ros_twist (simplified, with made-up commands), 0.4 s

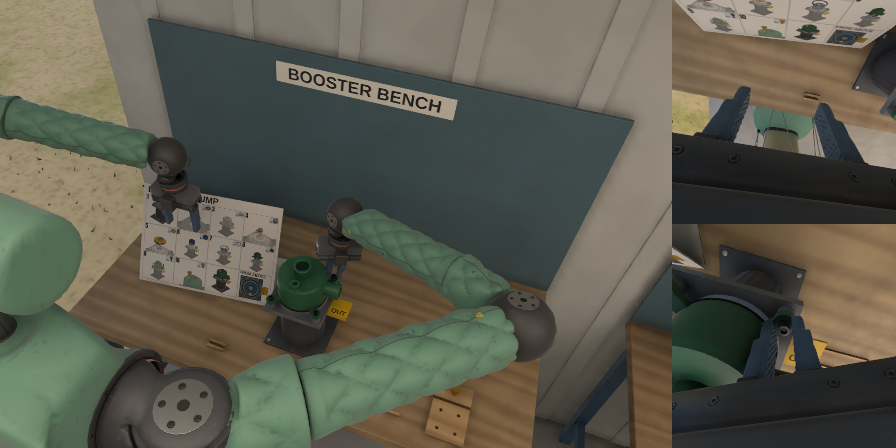R 697 -239 942, -7 7 -99, 46 -88 -10, 18. L 618 145 1062, 0 0 -100, -1 -100 0, 68. Base. Camera -151 -510 1997, 68 22 -70, 34 -94 4

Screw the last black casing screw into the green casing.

right_twist: {linear: {x: -0.001, y: 0.002, z: 0.002}, angular: {x: 0.00, y: 0.00, z: 0.01}}
right_gripper: {position: 0.000}
left_twist: {linear: {x: 0.000, y: 0.000, z: 0.000}, angular: {x: 0.00, y: 0.00, z: 0.00}}
left_gripper: {position: 0.068}
cmd_vel: {linear: {x: 0.000, y: 0.000}, angular: {z: 0.000}}
